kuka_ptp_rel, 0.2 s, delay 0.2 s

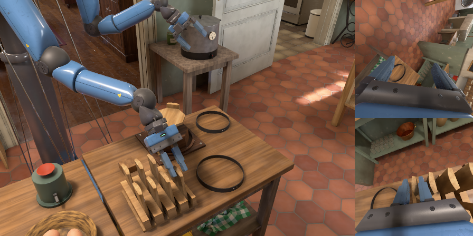R joints 6 20 64 -29 -45 -126, 681 -353 144, 60 -41 -69, -67 -73 -14, 26. L joints 10 -2 118 0 -71 -100, 558 303 282, 70 12 -71, 72 -5 70, 94. Torso joints 831. Base. Camera 864 -917 743, -25 78 -58, 95 30 -1

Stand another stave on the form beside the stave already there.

R: GRIP(0.0)
